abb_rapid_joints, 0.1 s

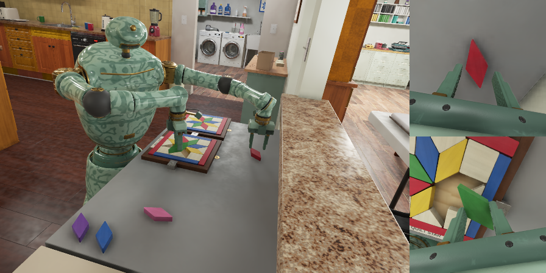R joints 112 7 -93 95 -119 100 -9, 494 50 82, 0 7 -100, 91 -41 -3, 40. L joints 102 44 -82 62 119 -109 5, 667 379 52, 0 0 -100, 74 68 0, 53. Torso joints 138. Base. Camera 1255 -566 592, -64 64 -43, 68 73 8
T_ROB_R: MoveAbsJ [111.6,7.2,-92.7,95.1,-119.2,100.1,-8.8], vmax, fine, tool0;
T_ROB_R: g_MoveTo 39.5;
T_ROB_L: MoveAbsJ [101.9,44.0,-81.7,61.9,118.8,-109.2,5.1], vmax, fine, tool0;
T_ROB_L: g_MoveTo 52.6;
Set_torso [137.7];
Set_base [0.0,0.0,0.0];

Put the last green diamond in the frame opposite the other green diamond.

T_ROB_R: MoveAbsJ [110.3,4.0,-93.2,97.9,-119.1,98.2,-11.3], vmax, fine, tool0;
T_ROB_R: g_MoveTo 0.0;
T_ROB_L: MoveAbsJ [101.9,44.0,-81.7,62.0,118.7,-109.1,5.2], vmax, fine, tool0;
Set_base [0.0,-0.1,0.0];
